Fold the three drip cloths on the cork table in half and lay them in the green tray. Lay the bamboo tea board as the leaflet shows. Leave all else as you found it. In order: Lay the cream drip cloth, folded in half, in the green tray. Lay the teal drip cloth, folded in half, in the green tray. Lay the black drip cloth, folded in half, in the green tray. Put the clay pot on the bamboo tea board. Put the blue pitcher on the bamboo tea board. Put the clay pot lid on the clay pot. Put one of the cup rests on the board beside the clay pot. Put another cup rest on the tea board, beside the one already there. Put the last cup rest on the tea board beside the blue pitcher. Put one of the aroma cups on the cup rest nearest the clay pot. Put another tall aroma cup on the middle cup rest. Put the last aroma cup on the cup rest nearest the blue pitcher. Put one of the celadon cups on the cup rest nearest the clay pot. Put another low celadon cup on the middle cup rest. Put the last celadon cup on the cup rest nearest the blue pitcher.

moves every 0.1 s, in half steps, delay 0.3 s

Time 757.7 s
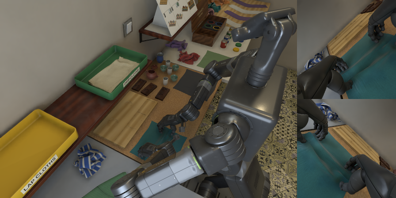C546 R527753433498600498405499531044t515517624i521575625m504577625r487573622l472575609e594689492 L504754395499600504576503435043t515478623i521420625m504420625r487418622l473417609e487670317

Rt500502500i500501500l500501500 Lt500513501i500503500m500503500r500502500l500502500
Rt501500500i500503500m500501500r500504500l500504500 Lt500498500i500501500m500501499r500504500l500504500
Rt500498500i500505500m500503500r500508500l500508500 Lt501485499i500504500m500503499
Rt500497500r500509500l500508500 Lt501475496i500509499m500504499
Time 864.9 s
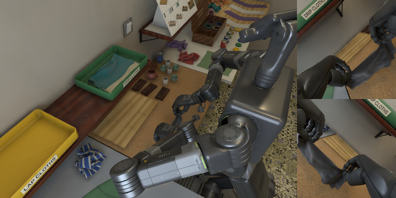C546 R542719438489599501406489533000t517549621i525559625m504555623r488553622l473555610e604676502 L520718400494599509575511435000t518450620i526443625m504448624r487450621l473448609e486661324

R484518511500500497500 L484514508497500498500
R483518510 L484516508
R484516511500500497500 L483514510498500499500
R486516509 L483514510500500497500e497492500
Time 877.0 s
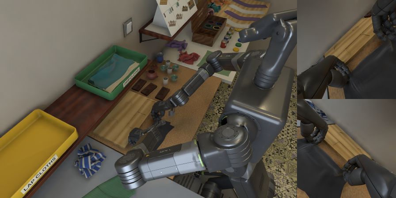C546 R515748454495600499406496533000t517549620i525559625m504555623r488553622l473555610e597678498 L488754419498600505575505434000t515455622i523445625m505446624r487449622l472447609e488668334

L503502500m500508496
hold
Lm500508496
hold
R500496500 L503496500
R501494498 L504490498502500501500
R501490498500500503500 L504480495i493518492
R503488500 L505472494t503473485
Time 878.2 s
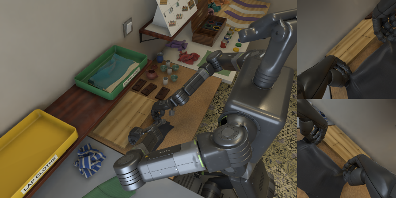C546 R515746454494600499406495533000t517549620i525559625m504555623r488553622l473555610e597678499 L488750418497600506575506435000t516454622i525446625m503447624r487451621l472449609e488666332

R505480496 L510470493502500501500
R506478495500500503500 L513470492
R509476494 L516470492500500503500
R510474493e500490507 L516470492500500503500
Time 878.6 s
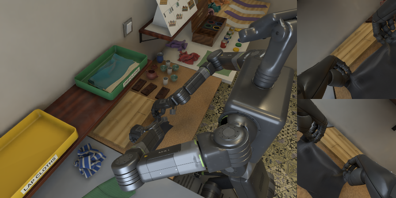C546 R515743454492600500406493533000t517549620i525559625m504555623r488553622l473555610e598677499 L490744417497600507575507435000t515454622i524446626m503448624r487452621l472450609e486663331

R510472493502500501500e500488507 L516470492
R510472493e500490507 L514472491502500501500
R510472493502500501500e504492505 L514470491
R509472494e502492507 L513472490502500501500
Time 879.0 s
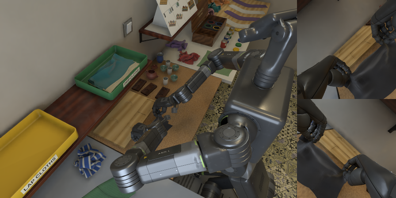C546 R517738453491600500406491533000t517549620i525559625m504555623r488553622l473555610e599676500 L492739416495600507575509435000t515454622i524446626m503448624r487452621l472450609e486661329

R508470496500500503500e504490505 L510470493503500502500
R507472498500500503500 L509472494
R504470498500500503500 L508470496
R504470498500500503500 L508470496500500503500e494484498
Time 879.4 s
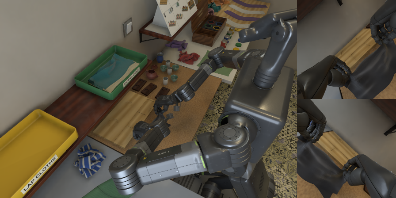C546 R518733452490600501406490533000t517549620i525559625m504555623r488553622l473555610e599674502 L495733414494599509575510435000t515454622i524446626m503448624r487452621l472450609e485659327

R504470498 L505468496e494482498
R504470498500500503500 L505468496503500502500e495482496
R502468497 L505468496e496484495
R502470497503500502500 L505470496502500501500e496486495
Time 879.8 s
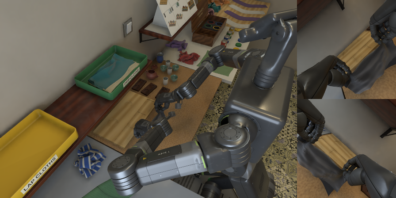C546 R519728452488599501406488533000t517549620i525559625m504555623r488553622l473555610e600672503 L496728414493599510575512435000t515454622i524446626m503448624r487452621l472450609e485657325

R502468497503500502500 L505468496500500503500
R502468497 L504466498
R504468498500500503500 L504468498503500502500
R503466500 L504468498503500502500
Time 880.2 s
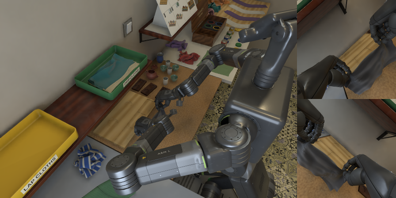C546 R519722452486599502406486533000t517549620i525559625m504555623r488553622l473555610e600670504 L497722413492599511575513435000t515454622i524446626m503448624r487452621l472450609e484654324

R503466500500500503500 L504468498
R501466498500500503500 L504466498500500503500
R502470497500500503500 L503470500
R503472500e495484506 L502474497502500501500
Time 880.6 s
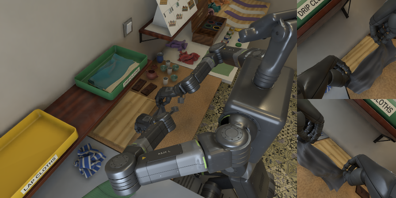C546 R520716452485599503407485533000t517549620i525559625m504555623r488553622l473555610e600669505 L497716413490599512575516435000t515454622i524446626m503448624r487452621l472450609e484652323

R503478500502500501500 L501480498
R501484498 L501484498502500501500
hold
hold
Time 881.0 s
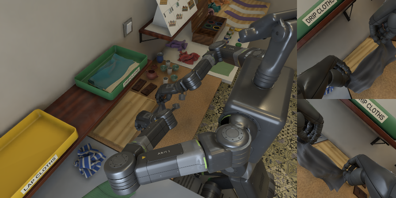C546 R520710452483599503407483533000t517549620i525559625m504555623r488553622l473555610e599666505 L498710413489599513575517436000t515454622i524446626m503448624r487452621l472450609e483650323

hold
hold
hold
hold
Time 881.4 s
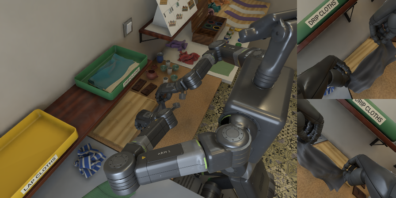C546 R520709451483599503407483532000t517549620i525559625m504555623r488553622l473555610e598665506 L497709413489598514575517436000t515454622i524446626m503448624r487452621l472450609e483649322

hold
R508498496 L508498496
R516498492 L514498491
R525498486 L524498485e500500500
R530498483 L529498482498500499500
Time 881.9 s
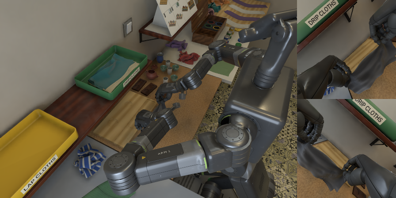C546 R520709451483599504407483532000t517549620i525559625m504555623r488553622l473555610e598665506 L497709413489598513575517436000t515454622i524446626m503448624r487452621l472450609e483649322

R533500480498500499500 L533498482
R533500480 L533500482
R530500483500500497500 L533502482498500499500
R530500483 L530502483
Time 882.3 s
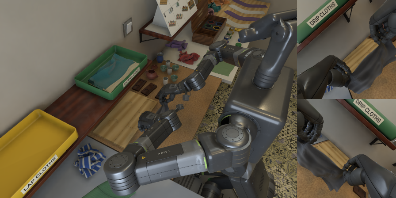C546 R524709449483599503407483533000t517549620i525559625m504555623r488553622l473555610e600666506 L502709410489599513574517435000t515454622i524446626m503448624r487452621l472450609e483649322

R529502482500500497500 L528502483498500499500
R529502482 L528502483498500499500e501504506
R528502483500500497500 L528502483
R526502485 L529502484500500497500
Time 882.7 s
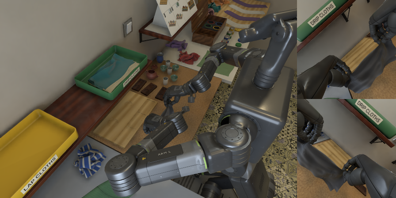C546 R530709445485599503407484533000t517549620i525559625m504555623r488553622l473555610e601668505 L508709407490599512575516435000t515454622i524446626m503448624r487452621l472450609e484651323

R524506485500500497500e497506498 L529506484
R516506489 L525508486497500498500
L516506492
hold
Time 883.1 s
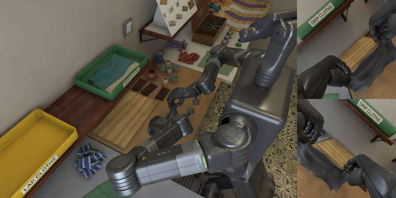C546 R536710442486599503407486533000t517549620i525559625m504555623r488553622l473555610e601670504 L514710404491599512575514435000t515454622i524446626m503448624r487452621l472450609e484653323

R500498500
hold
hold
hold
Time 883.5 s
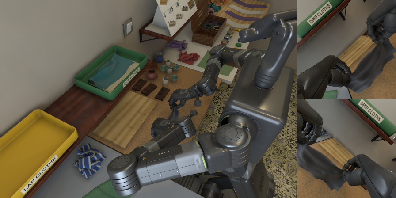C546 R537711441486599502406486533000t517549620i525559625m504555623r488553622l473555610e601671504 L516711402492599510575513435000t515454622i524446626m503448624r487452621l472450609e484655324

hold
Rt502520489i495483493m501494498
R500498500t501514493i495487495m501496499 Lt503480490i495515493m501505497r500498500l500498500
Rt500509496i496489496m500498499 L498498499t501496498i497506497m501500499r500494500l499495500
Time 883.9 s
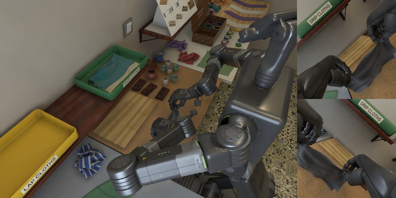C546 R537711441487599502406486533000t517549620i525559625m504555623r488553622l473555610e601671504 L516711402492599510575513435000t515454622i524446626m503448624r487452621l472450609e484655324

Rt500506498i498490497m500499500 Lt500507502i498499500m501497501r500492500l500494500
R500498500t500504499i498491498 Lt501510503i500498500m501496501r500493500l501494500
Rt500501500i499493498m501500500r500502500l500501500 Lt501514503i499495500m501494501r500493500l500494500
R499498502t500492502i499497499m500502501r500505500l499504500 L500498500l500494500
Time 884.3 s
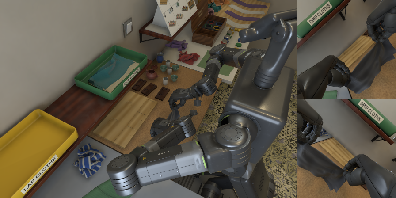C546 R537711441487599502406486533000t516549621i522560625m504555624r488553622l473555610e601671504 L516711402492599510575513435000t514454622i522445626m503446624r487448621l472447609e484655324

Rt499487503i499500500m500504501r500506500l500505500 Lt500504500i500498500m500497500l500496500
Rt499487503i499500500r500505500l500506500 Lt500499500
hold
Rt500496500i500501500m500501500r500502500 Lt500501500i500497500m500498500r500498500l500497500
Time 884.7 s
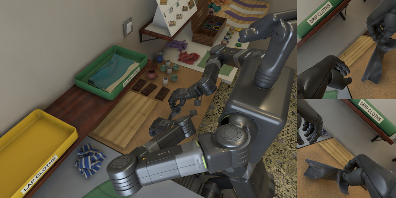C546 R537711442487599502406486533000t516544623i521558625m504557625r488556622l472557610e601671504 L516711402492599510575513435013t515468625i521440626m505440626r487440621l472439609e484655324

Rt500496500i500504500m500503500r500504500l500504500 Lt500503500m500497500r500497500
Rm500503500 L500498500l500497500
Rt500498500
hold
